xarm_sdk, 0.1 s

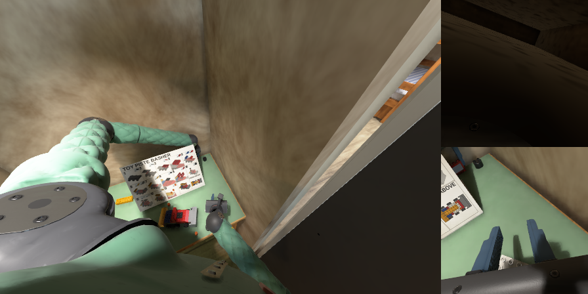R 487 228 97, 76 35 -54, 41 -91 -2, 35. L 719 545 32, 5 10 -99, 84 -54 -1, 63. Base. Head 25 45. Camera 134 41 914, 64 30 -71, 42 -91 0
right.set_servo_cartesian([486.9, 227.7, 96.9, -178.2, -57.3, 22.5])
right.set_gripper_position(267)
left.set_servo_cartesian([719.1, 544.8, 31.6, -179.6, -6.4, 57.0])
left.set_gripper_position(485)
base.move(0.0, 0.0, 0.0)
head.move(25.0, 45.0)

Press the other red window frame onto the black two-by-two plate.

right.set_servo_cartesian([486.8, 227.8, 96.9, -178.2, -57.3, 22.5])
left.set_servo_cartesian([718.2, 544.8, 31.5, -179.6, -6.4, 57.0])
left.set_gripper_position(410)
head.move(24.9, 45.0)
